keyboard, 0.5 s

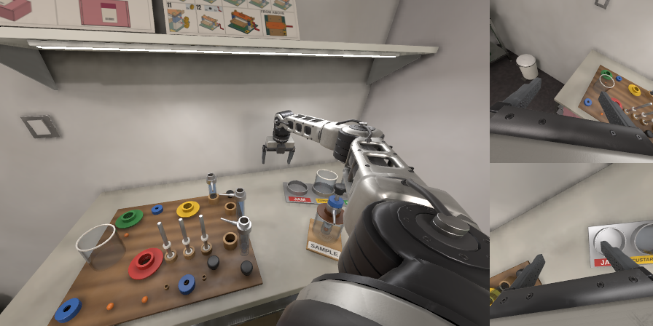R 145 354 669, -2 97 23, 100 1 2, 107. L -470 202 2, -49 54 68, 81 -1 59, 110. Base. Head -48 29. Camera 1371, 0 48 88, 100 0 0

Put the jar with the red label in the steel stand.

R> a99 r7 s62 i5 q8 j2
